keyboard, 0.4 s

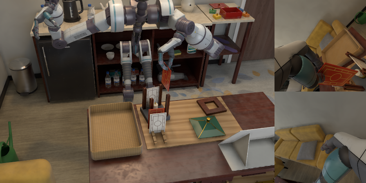R -557 758 1610, 45 58 -68, -89 29 -34, 119, tips 21 -14 152, 30 130 154, 6 130 155. L 184 858 1360, 8 91 -41, 94 6 33, 0, tips 22 -49 152, 33 -66 154, 9 -66 154. Base. Camera 2015, 1 61 79, 100 -1 0

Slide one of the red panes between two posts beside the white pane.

L> f7
